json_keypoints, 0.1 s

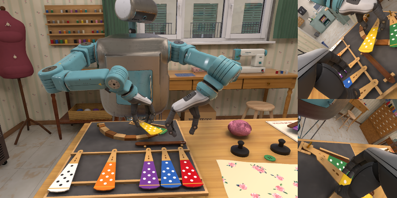R 420 44 64, 7 3 -100, -55 83 -1, 28, tips 16 24 124, 22 65 125, 4 67 125. L 580 173 105, 1 0 -100, 0 100 0, 41, tips 15 -19 124, 21 -75 125, 4 -75 125. Base. Camera 1112 49 385, -95 3 -30, 3 100 -1
{"right": {"points": [412.2, 40.0, 184.0, 433.6, 24.0, 64.6, 407.2, 63.6, 64.0], "thumb": [16.2, 23.7, 124.4], "index": [21.5, 65.4, 125.1], "middle": [3.9, 67.2, 125.3]}, "left": {"points": [579.0, 173.1, 224.7, 579.8, 203.4, 104.6, 579.9, 142.1, 104.8], "thumb": [15.3, -18.8, 123.8], "index": [21.1, -74.8, 125.3], "middle": [4.2, -75.3, 125.1]}, "base": [0.0, 0.0, 0.000]}

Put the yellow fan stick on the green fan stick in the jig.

{"right": {"points": [386.4, 45.2, 182.0, 404.1, 36.2, 62.5, 384.8, 62.5, 62.1], "thumb": [16.5, 30.1, 123.3], "index": [21.3, 61.4, 124.1], "middle": [4.0, 63.9, 124.3]}, "left": {"points": [579.0, 173.1, 224.7, 579.8, 203.6, 104.6, 579.9, 141.9, 104.8], "thumb": [15.5, -18.5, 123.9], "index": [21.0, -74.8, 125.0], "middle": [4.2, -75.5, 125.2]}, "base": [0.0, -0.1, 0.000]}
